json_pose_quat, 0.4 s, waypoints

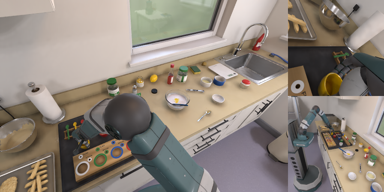R 388 494 42, 0 0 -100, 57 82 0, 50, tips 15 12 124, 24 76 125, 6 77 125. Base. Head -2 44. Camera 22 171 752, 71 -2 -70, -3 -100 0
{"arm": {"position": [0.388, 0.494, 0.042], "rotation": [0.001, -0.301, -0.954, 0.001], "gripper": 0.050, "thumb": [0.015, 0.012, 0.124], "index": [0.024, 0.076, 0.125], "middle": [0.006, 0.077, 0.125]}, "base": [0.000, 0.000, 0.000], "head": [-0.028, 0.776]}

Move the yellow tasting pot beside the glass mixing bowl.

{"arm": {"position": [0.406, 0.473, 0.080], "rotation": [0.000, -0.324, -0.946, 0.001], "gripper": 0.035, "thumb": [0.016, 0.023, 0.123], "index": [0.023, 0.070, 0.125], "middle": [0.006, 0.071, 0.124]}}
